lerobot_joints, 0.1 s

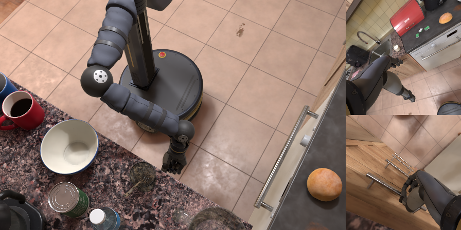R joints 83 83 -112 90 61 -71 -64, 367 -665 896, -11 -89 -44, 5 43 -90, 0, tips 17 41 104, 19 51 106, 7 44 66, -10 42 59, -22 40 53. L joints 131 10 -83 93 -85 98 -97, 438 -54 1332, 0 0 -100, -100 0 0, 96, tips 15 12 123, 21 -106 124, 4 -106 125, -13 -107 122, -28 -104 102. Torso joints 738. Camera 563 -901 2063, -20 37 -91, 91 42 -3
{"right_j1.pos": 83.2, "right_j2.pos": 83.3, "right_j3.pos": -112.0, "right_j4.pos": 89.7, "right_j5.pos": 61.4, "right_j6.pos": -70.8, "right_j7.pos": -64.4, "right_grip.pos": 0, "right_thumb_x.pos": 17.1, "right_thumb_y.pos": 40.6, "right_thumb_z.pos": 104.1, "right_index_x.pos": 19.4, "right_index_y.pos": 50.7, "right_index_z.pos": 106.4, "right_middle_x.pos": 6.6, "right_middle_y.pos": 44.1, "right_middle_z.pos": 66.0, "right_ring_x.pos": -10.0, "right_ring_y.pos": 41.5, "right_ring_z.pos": 58.9, "right_little_x.pos": -21.6, "right_little_y.pos": 40.4, "right_little_z.pos": 53.4, "left_j1.pos": 131.4, "left_j2.pos": 10.2, "left_j3.pos": -82.7, "left_j4.pos": 92.7, "left_j5.pos": -85.2, "left_j6.pos": 97.9, "left_j7.pos": -96.9, "left_grip.pos": 100, "left_thumb_x.pos": 15.0, "left_thumb_y.pos": 12.0, "left_thumb_z.pos": 123.1, "left_index_x.pos": 21.1, "left_index_y.pos": -105.6, "left_index_z.pos": 124.2, "left_middle_x.pos": 4.0, "left_middle_y.pos": -106.2, "left_middle_z.pos": 125.3, "left_ring_x.pos": -12.6, "left_ring_y.pos": -106.9, "left_ring_z.pos": 121.5, "left_little_x.pos": -28.2, "left_little_y.pos": -104.4, "left_little_z.pos": 102.2, "t1.pos": 738.2}

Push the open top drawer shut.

{"right_j1.pos": 83.9, "right_j2.pos": 83.3, "right_j3.pos": -110.8, "right_j4.pos": 93.8, "right_j5.pos": 60.7, "right_j6.pos": -74.4, "right_j7.pos": -61.6, "right_grip.pos": 18, "right_thumb_x.pos": 16.1, "right_thumb_y.pos": 20.6, "right_thumb_z.pos": 105.1, "right_index_x.pos": 16.4, "right_index_y.pos": 75.7, "right_index_z.pos": 107.4, "right_middle_x.pos": 6.6, "right_middle_y.pos": 44.1, "right_middle_z.pos": 71.0, "right_ring_x.pos": -10.0, "right_ring_y.pos": 40.5, "right_ring_z.pos": 65.9, "right_little_x.pos": -20.6, "right_little_y.pos": 39.4, "right_little_z.pos": 59.4, "left_j1.pos": 131.4, "left_j2.pos": 10.3, "left_j3.pos": -82.7, "left_j4.pos": 92.8, "left_j5.pos": -85.2, "left_j6.pos": 97.9, "left_j7.pos": -96.9, "left_grip.pos": 100, "left_thumb_x.pos": 15.0, "left_thumb_y.pos": 12.0, "left_thumb_z.pos": 123.1, "left_index_x.pos": 21.1, "left_index_y.pos": -105.6, "left_index_z.pos": 124.2, "left_middle_x.pos": 4.0, "left_middle_y.pos": -106.2, "left_middle_z.pos": 125.3, "left_ring_x.pos": -12.6, "left_ring_y.pos": -106.9, "left_ring_z.pos": 121.5, "left_little_x.pos": -28.2, "left_little_y.pos": -104.4, "left_little_z.pos": 102.2, "t1.pos": 738.3}
